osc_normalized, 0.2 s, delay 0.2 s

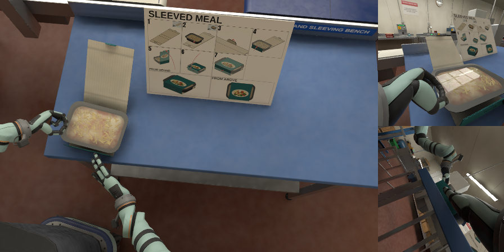R 463 -220 862, 66 33 -68, 32 68 65, 26, tips 47 87 63, 23 120 81, 4 130 84. L 540 -52 943, 4 -71 -70, -100 -6 0, 0, tips 15 -35 89, 16 -42 91, 6 -38 52. Base. Camera 364 -505 1963, 28 8 -96, 30 -95 1

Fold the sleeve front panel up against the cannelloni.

[-0.040, -0.008, -0.001, 0.000, 0.000, 0.000, 0.37, 0.000, 0.000, 0.000, 0.000, 0.000, 0.000, 0.000, 0.000, 0.000, 0.000, 0.000, 0.000, 0.000, 0.000, 0.000, 1.00, 0.000, 0.000, 0.000, 0.000, 0.000, 0.000, 0.000, 0.000, 0.000, 0.000, 0.000, 0.000]
